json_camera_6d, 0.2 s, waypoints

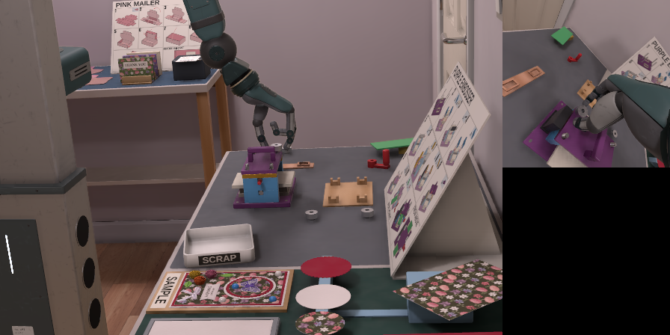R 53 -50 1791, 3 95 30, 100 -2 -6, 17, tips 15 24 124, 15 69 126, 6 44 72. Base. Camera 591, -8 -95 -30
{"arm": {"position": [0.053, -0.050, 1.791], "rotation": [0.051, -0.302, 0.952, 0.998, -0.015, -0.058], "gripper": 0.017, "thumb": [0.015, 0.024, 0.124], "index": [0.015, 0.069, 0.126], "middle": [0.006, 0.044, 0.072]}, "base": [0.000, 0.000, 0.000]}

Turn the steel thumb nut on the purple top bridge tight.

{"arm": {"position": [0.051, -0.051, 1.788], "rotation": [0.060, -0.303, 0.951, 0.993, 0.111, -0.027], "gripper": 0.017, "thumb": [0.015, 0.025, 0.124], "index": [0.015, 0.068, 0.126], "middle": [0.006, 0.044, 0.073]}, "base": [0.000, 0.000, 0.000]}
